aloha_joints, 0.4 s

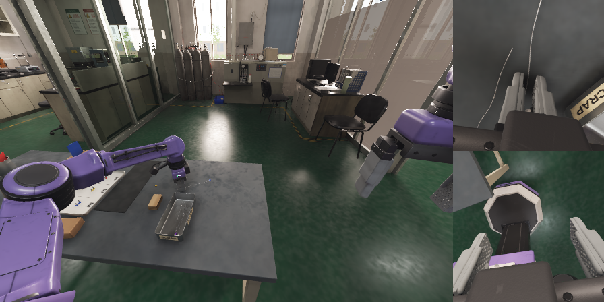R joints 170 36 49 96 14 -130 90, 378 -192 343, 0 0 -100, 0 -100 0, 94. L joints 117 50 52 80 -43 -91 -4, 575 353 12, 0 0 -100, -80 -59 0, 13. Torso joints 617. Base. Camera 136 24 533, 81 23 -54, 27 -96 0
[2.036, 0.870, 0.904, 1.401, -0.748, -1.596, -0.071, 0.14, 2.960, 0.633, 0.849, 1.682, 0.251, -2.261, 1.568, 1.00, 0.617, 0.000, 0.000, 0.000]

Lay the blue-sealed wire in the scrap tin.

[2.035, 0.869, 0.904, 1.399, -0.748, -1.595, -0.072, 0.05, 2.960, 0.632, 0.849, 1.681, 0.251, -2.260, 1.568, 1.00, 0.617, 0.000, 0.000, 0.000]
